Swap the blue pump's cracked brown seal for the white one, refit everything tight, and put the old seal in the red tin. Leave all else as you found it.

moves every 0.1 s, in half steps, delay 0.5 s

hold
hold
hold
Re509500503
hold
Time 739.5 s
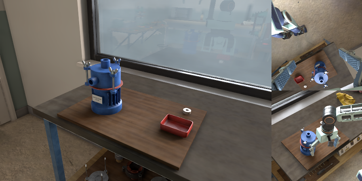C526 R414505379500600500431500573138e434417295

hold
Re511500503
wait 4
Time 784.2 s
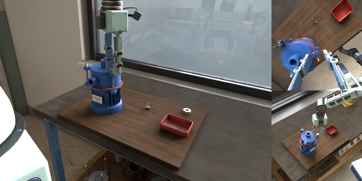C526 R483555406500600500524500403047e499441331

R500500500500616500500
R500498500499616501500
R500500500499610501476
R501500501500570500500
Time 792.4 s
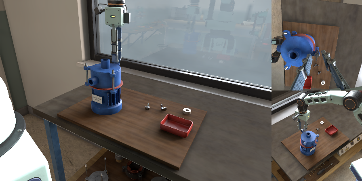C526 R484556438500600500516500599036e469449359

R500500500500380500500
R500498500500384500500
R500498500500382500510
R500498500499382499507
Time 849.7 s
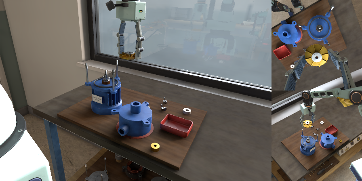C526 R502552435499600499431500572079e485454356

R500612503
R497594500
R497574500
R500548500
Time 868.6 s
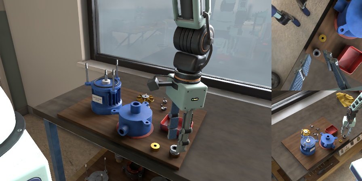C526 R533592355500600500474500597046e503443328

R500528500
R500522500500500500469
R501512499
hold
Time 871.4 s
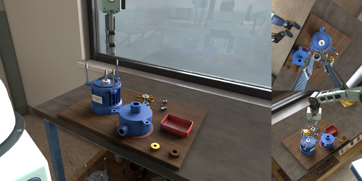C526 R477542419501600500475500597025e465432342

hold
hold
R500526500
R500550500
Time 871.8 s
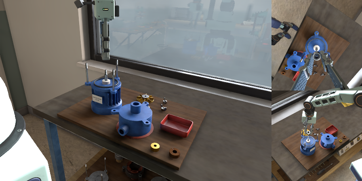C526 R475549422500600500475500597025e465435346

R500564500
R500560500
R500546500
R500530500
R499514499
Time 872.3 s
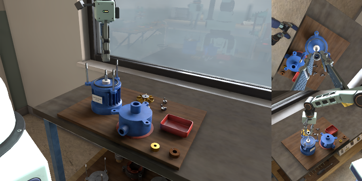C526 R475553422500600500475500597025e465437348

hold
hold
hold
hold
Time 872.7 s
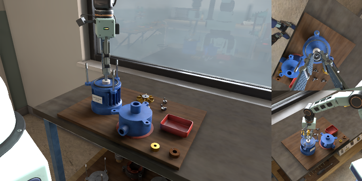C526 R475564422500600500474500597025e466441352

R501500501
R500506500
R500516500
R500522500
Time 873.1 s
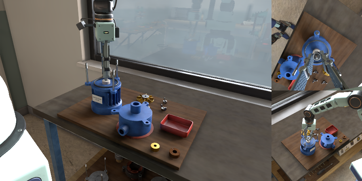C526 R475565422500600500474500597025e466441353

R500522500
R500516500
hold
hold
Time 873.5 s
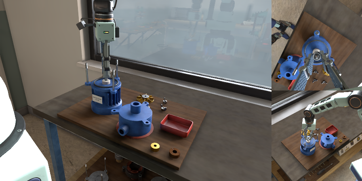C526 R475566422500600500474500597025e466442354

R500502500500500500514
hold
hold
hold
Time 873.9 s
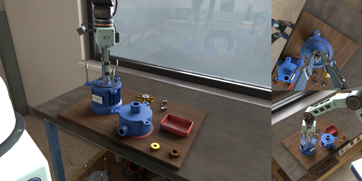C526 R475570422500600500474500597025e466443355

R501486501
R501462501
R500428500
R500400500
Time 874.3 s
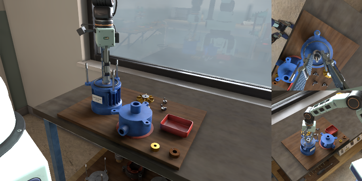C526 R475570422500600500474500597039e466443355

R516400507499496501500
R537426517499490501500
R563466530500484500540
R585510541500478500540
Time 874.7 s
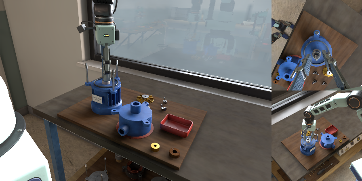C526 R475565422500600500475500597039e465440351

R598542548499474499540e563564547
R602558550499474499540e566578550
R592568546500476500533
R581578540503478500500
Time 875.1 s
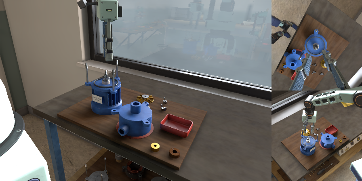C526 R480546425500600501470499595039e468437347

R570594535501482499500
R553608526501488499500
R531614517501492499500
R517614508
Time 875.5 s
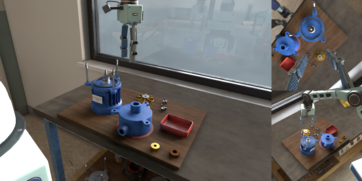C526 R501555435500600499453501588083e481453358

R507598504
R500566503
R497534500
R500512500
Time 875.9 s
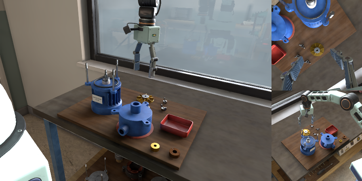C526 R515579441499600499442500581095e489473366

R500502500
hold
hold
R500516500
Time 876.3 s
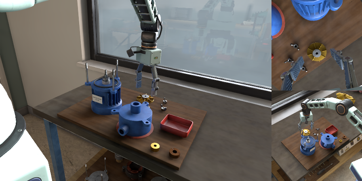C526 R516594442499600499441500581095e490483369

R500530500
R500534500
R500526500501498499474
hold
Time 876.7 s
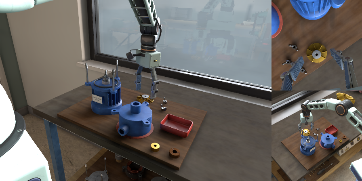C526 R516595442500600500441500581095e489483369

R500504500
hold
hold
R500484500
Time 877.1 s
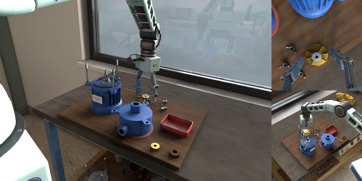C526 R516601442500600500441500581092e490487370

R500464500
R500430500
R500400500
R499380499
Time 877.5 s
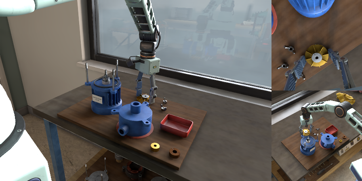C526 R516601442500600500441500580079e490487370

R493380496499498501500
R479382490499494501500
R459390479500488500500
R436404468500482500500
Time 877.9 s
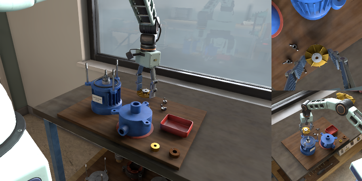C526 R516587442501600501441500580079e489477368

R419420460499478501500
R405442454497474500500e465424452
R399460452497472500500
R400474453499474501500
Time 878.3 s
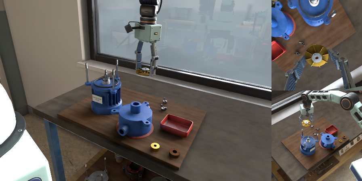C526 R511562440500600501437499578079e485460361

R413484460499478501500
R435496467499482501500
R450506477499486501500
R473514488500492500500
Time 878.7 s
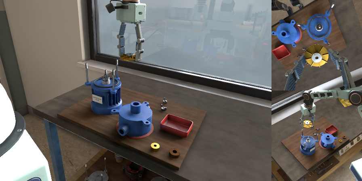C526 R491549430501600501423500564079e477442350

R490518496
hold
hold
R500498500
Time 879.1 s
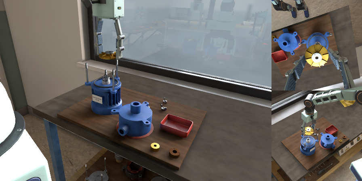C526 R476547423500600500415500553079e471436345

hold
R500504500
R501524499
R501546499
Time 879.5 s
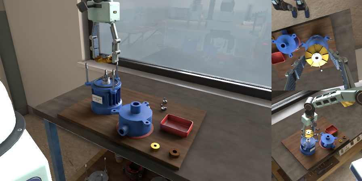C526 R474550422500600501414500552079e471436345

R500558500
R499558499
R499546499
R500528500
R500510500
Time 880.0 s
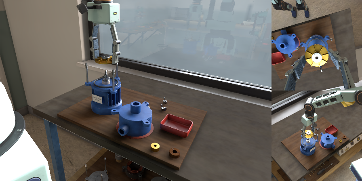C526 R475554422500600500414500552079e471438347

hold
R500498500
hold
hold
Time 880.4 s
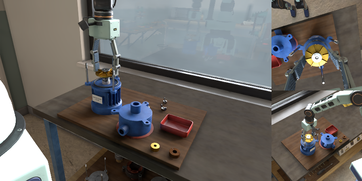C526 R474565422500600500414500552079e472442352

R500504500
R500508500
R500506500
hold
hold
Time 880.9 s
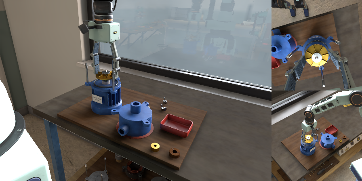C526 R474566422500600501414500552079e472442352

R500504500499500501513
hold
hold
hold
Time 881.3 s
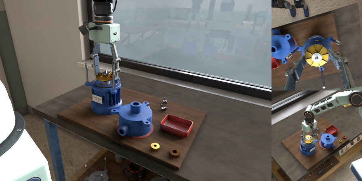C526 R474567422500600501414500552079e472443352

R501486499
R500460500
R503432494500490500500
R508412489500472500500
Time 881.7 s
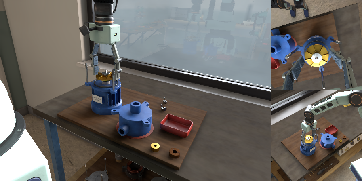C526 R474568422500600500414500552092e473443353

R525420466500456500500
R550448434500444500500
R567482412499442499500
R575508403499444499500
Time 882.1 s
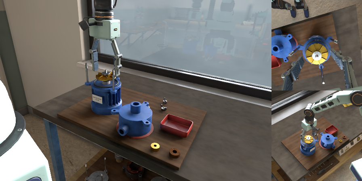C526 R475557421500600500412500547092e472439349

R574524402499448499460
R574532402500452500460
R572536403499456501460
R572542403497454500466
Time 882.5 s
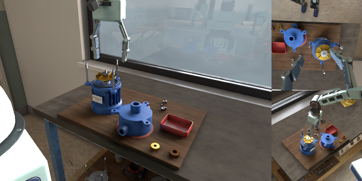C526 R486548406500600501400500508092e475430335

R570550409499454499500e543506461
R565562413499452499500
R558578423499448499500
R549594439499446499500
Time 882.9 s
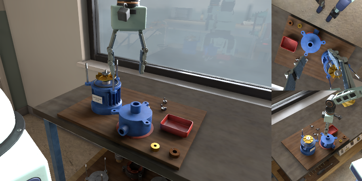C526 R500554387499600501403500476067e482427322

R535604456500450497500
R519608474500454497500
R508592486499462499500
R503564497499476499500
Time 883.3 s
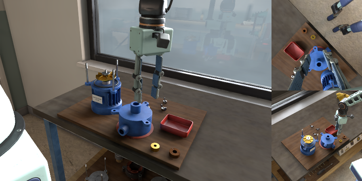C526 R514568368499600500419500442046e493430315

R501536499501488499500
R500512500501496499500
hold
hold
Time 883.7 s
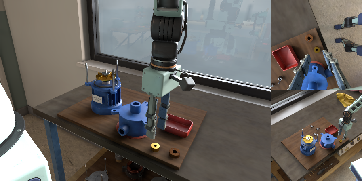C526 R519592360499600500445499417046e507443321

hold
R500512500
R500526500
R500528500
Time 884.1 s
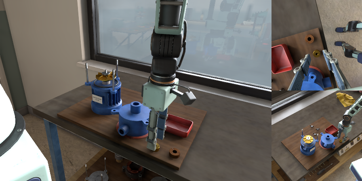C526 R519595361500600500448500415046e509445323

R501522501500500500469
hold
R500504500500502500500
hold
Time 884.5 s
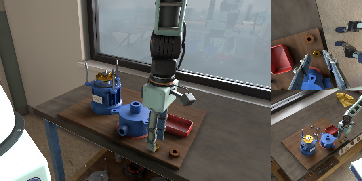C526 R519597360500600500448500415046e509447325

hold
hold
hold
R499474501
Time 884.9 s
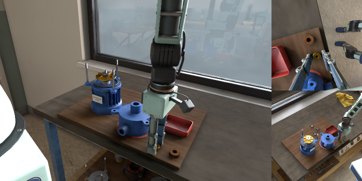C526 R520600361500600500447500415026e510449327

R499446501500494500500
R499414501499472499500
R494394506500448500500
R482386521499426501500
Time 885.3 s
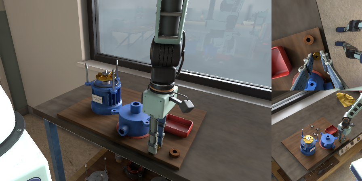C526 R519600361500600500447500415025e510449327

R469390540499414501500
R457402561500408500500
R446418573500410500500
R437432584499412501500
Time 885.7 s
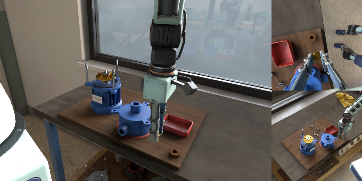C526 R519583362501600500465501406025e505439316

R432444593499414501500
R429456596500418500500
R428462597501422501500
R426466598501426501500
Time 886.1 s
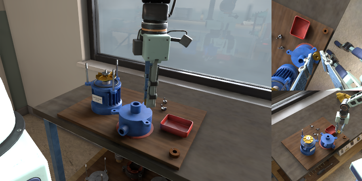C526 R510562373501600500530500405025e500433308

R428466597501426501500
R429468593501428501500
R430470591503428500500
R444490574501436499500
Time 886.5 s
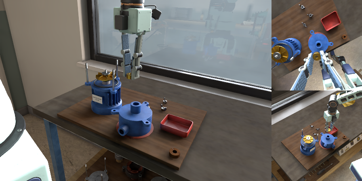C526 R493550397500600500585500447025e502437318

R461510551501444499500
R478524529501458501500
R493528510501474501500
R501518501501486501500
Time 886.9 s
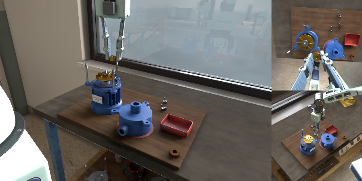C526 R480544415500600500600500492025e502446335

R501506499
hold
hold
R500522500
